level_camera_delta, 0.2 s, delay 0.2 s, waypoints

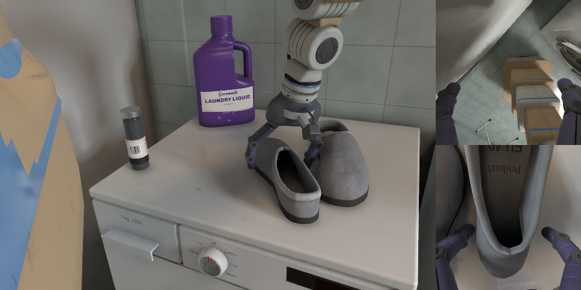R 98 324 579, -16 97 19, -98 -14 -13, 90, tips 0 -54 146, 0 53 147. L -573 146 406, 0 100 0, 95 0 32, 126, tips 0 75 146, 0 -74 147. Camera 362, -3 43 90, 100 6 0

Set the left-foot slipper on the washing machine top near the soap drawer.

R506459500500500500501t500500500i500500500 L500500500500500500500
